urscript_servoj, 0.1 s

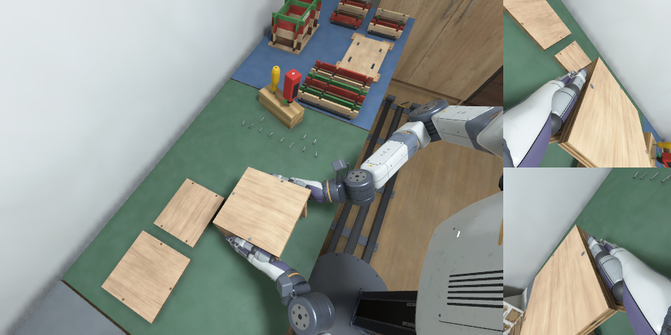R joints 16 45 -64 129 -21 -49 166, 443 -33 146, 43 88 -21, 78 -48 -41, 30, tips 55 104 74, 26 144 96, 4 154 101, -18 145 97, -40 123 85. L joints 4 39 -49 129 -15 -46 150, 443 34 149, 42 -88 -21, -78 -47 41, 30, tips 54 -104 74, 27 -145 95, 3 -154 101, -18 -145 97, -40 -125 83. Torso joints 798. Base. Camera 376 175 773, 26 -40 -88, -87 -49 -3
servoj([0.2868, 0.7814, -1.1194, 2.2445, -0.3741, -0.8637, 2.8973]) # right
rq_move(176) # right
set_thumb([0.055, 0.104, 0.074]) # right
set_index([0.026, 0.144, 0.096]) # right
set_middle([0.004, 0.154, 0.101]) # right
set_ring([-0.018, 0.145, 0.097]) # right
set_little([-0.040, 0.123, 0.085]) # right
servoj([0.0773, 0.6859, -0.8636, 2.2527, -0.2541, -0.7981, 2.6224]) # left
rq_move(176) # left
set_thumb([0.054, -0.104, 0.074]) # left
set_index([0.027, -0.145, 0.095]) # left
set_middle([0.003, -0.154, 0.101]) # left
set_ring([-0.018, -0.145, 0.097]) # left
set_little([-0.040, -0.125, 0.083]) # left
set_torso([0.798])
set_base([0.000, 0.000, 0.0000])

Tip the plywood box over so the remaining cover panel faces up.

servoj([0.1019, 0.7040, -1.0163, 2.1584, -0.6650, -0.7181, 2.9168]) # right
rq_move(174) # right
set_thumb([0.058, 0.102, 0.076]) # right
set_index([0.027, 0.141, 0.099]) # right
set_middle([0.005, 0.153, 0.102]) # right
servoj([-0.0888, 0.5876, -0.7754, 2.1663, -0.5204, -0.5986, 2.6193]) # left
rq_move(174) # left
set_thumb([0.057, -0.103, 0.074]) # left
set_index([0.027, -0.145, 0.096]) # left
set_middle([0.004, -0.152, 0.103]) # left
set_ring([-0.017, -0.143, 0.099]) # left
set_little([-0.040, -0.124, 0.083]) # left
set_base([0.000, 0.000, -0.0001])
